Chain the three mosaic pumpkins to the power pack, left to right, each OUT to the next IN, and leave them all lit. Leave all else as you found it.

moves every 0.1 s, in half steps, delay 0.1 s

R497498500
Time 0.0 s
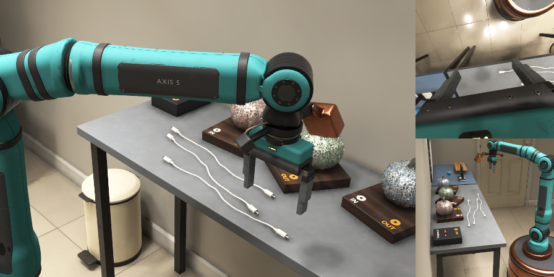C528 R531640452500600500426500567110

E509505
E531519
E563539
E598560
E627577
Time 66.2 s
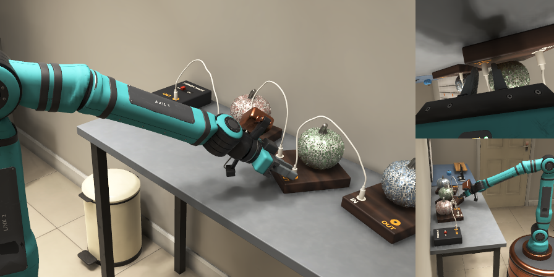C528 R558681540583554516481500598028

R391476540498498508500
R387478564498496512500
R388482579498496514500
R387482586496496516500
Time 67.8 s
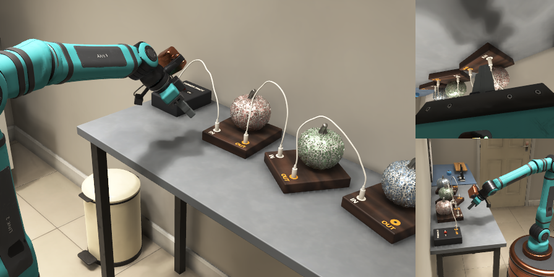C528 R489668598562576517473501596000

R422480618496496516500
R426482622496496516500
R428482622496496514500
R433482625496494514500
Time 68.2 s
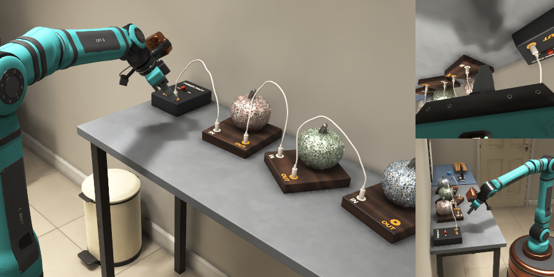C528 R475665618555582516471501596000

R440482627496496514500
R446484629496496514500
R465488631498502512500
R490490630498508512500
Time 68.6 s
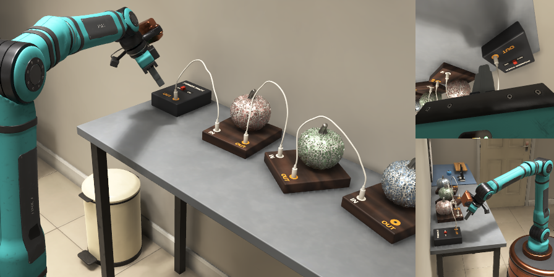C528 R464662640548586515469501595000

R527496623498520510500
R563504610499528510500
R580508588499530506500
R575506565501526504500
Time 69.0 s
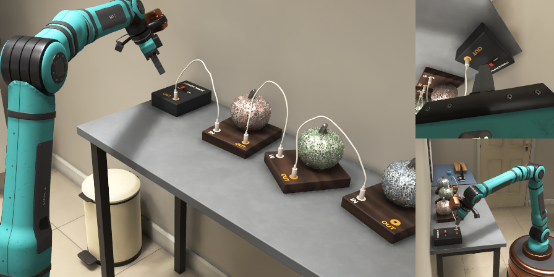C528 R465661660544589511475501597000

R550502540500518502500
R526498518
hold
hold
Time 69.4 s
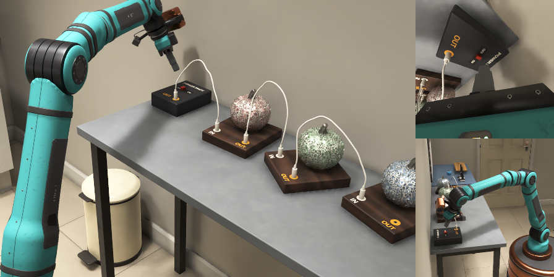C528 R476663672542591504490501599000

hold
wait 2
R501498496
R503498495
hold
